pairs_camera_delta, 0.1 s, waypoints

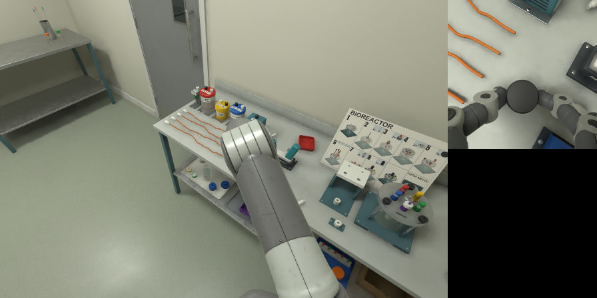R 106 11 1121, 12 21 97, 99 9 -15, 32, tips 0 -30 175, 30 104 172, 0 26 177, -30 100 174. Base. Camera 878, 0 -70 -72

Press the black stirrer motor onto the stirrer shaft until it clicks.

position x=+0 y=-3 z=-3 rotation rx=+0.0 ry=+0.4 rz=+0.1 grip=-14 thumb thumb_x=+0 thumb_y=+28 thumb_z=-11 index index_x=+0 index_y=-2 index_z=+1 middle middle_x=+0 middle_y=-42 middle_z=-20 ring ring_x=+0 ring_y=-5 ring_z=+1 | base forward=+0 left=+0 turn_left=+0.0
